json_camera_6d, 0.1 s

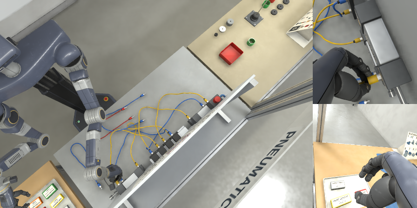R -684 509 978, 28 41 87, 7 89 -44, 28, tips 15 25 124, 24 68 125, 6 68 125, -10 40 66, -21 39 60. L -232 442 1072, -8 77 64, -63 45 -63, 2, tips 10 -38 123, 24 -57 125, 9 -53 125, -10 -42 56, -22 -42 51. Base. Camera 2173, 0 -24 -97
{"right": {"position": [-0.684, 0.509, 0.978], "rotation": [0.958, -0.185, -0.219, 0.072, 0.895, -0.440], "gripper": 0.028, "thumb": [0.015, 0.025, 0.124], "index": [0.024, 0.068, 0.125], "middle": [0.006, 0.068, 0.125], "ring": [-0.010, 0.040, 0.066], "little": [-0.021, 0.039, 0.060]}, "left": {"position": [-0.232, 0.442, 1.072], "rotation": [0.769, 0.456, -0.448, -0.633, 0.454, -0.627], "gripper": 0.002, "thumb": [0.010, -0.038, 0.123], "index": [0.024, -0.057, 0.125], "middle": [0.009, -0.053, 0.125], "ring": [-0.010, -0.042, 0.056], "little": [-0.022, -0.042, 0.051]}, "base": [0.000, 0.000, 0.000]}

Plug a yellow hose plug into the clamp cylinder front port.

{"right": {"position": [-0.682, 0.510, 0.979], "rotation": [0.958, -0.185, -0.217, 0.073, 0.895, -0.440], "gripper": 0.028, "thumb": [0.015, 0.025, 0.124], "index": [0.023, 0.069, 0.125], "middle": [0.006, 0.068, 0.125], "ring": [-0.010, 0.040, 0.066], "little": [-0.021, 0.039, 0.060]}, "left": {"position": [-0.234, 0.440, 1.070], "rotation": [0.766, 0.453, -0.457, -0.638, 0.447, -0.627], "gripper": 0.000, "thumb": [0.018, -0.068, 0.110], "index": [0.020, -0.041, 0.118], "middle": [0.005, -0.040, 0.117], "ring": [-0.010, -0.043, 0.056], "little": [-0.022, -0.042, 0.051]}, "base": [0.000, 0.000, 0.000]}
